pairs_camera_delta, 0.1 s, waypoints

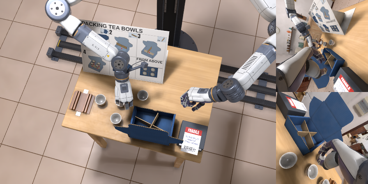R -51 45 1431, -7 43 90, 19 89 -41, 14, tips 15 32 124, 24 61 125, 7 62 125, -10 40 66, -21 40 59. L 222 60 1316, -25 65 71, 85 51 -17, 23, tips 15 -28 124, 24 -66 126, 7 -66 125, -10 -40 66, -21 -39 59. Base. Camera 1478, -5 -33 -94

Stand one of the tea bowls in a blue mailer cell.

R: position x=-28 y=-22 z=+21 rotation rx=+0.7 ry=-15.7 rz=-11.6 grip=-1 thumb thumb_x=+0 thumb_y=+0 thumb_z=+0 index index_x=+0 index_y=+0 index_z=+0 middle middle_x=+0 middle_y=+0 middle_z=+0 ring ring_x=+0 ring_y=+0 ring_z=+0 little little_x=+0 little_y=+0 little_z=+0 | L: position x=-1 y=+1 z=+1 rotation rx=-0.1 ry=-0.4 rz=-0.6 grip=-1 thumb thumb_x=+0 thumb_y=+0 thumb_z=+0 index index_x=+0 index_y=+0 index_z=+0 middle middle_x=+0 middle_y=+0 middle_z=+0 ring ring_x=+0 ring_y=-1 ring_z=+0 little little_x=+0 little_y=-1 little_z=-1 | base forward=+0 left=+0 turn_left=+0.0
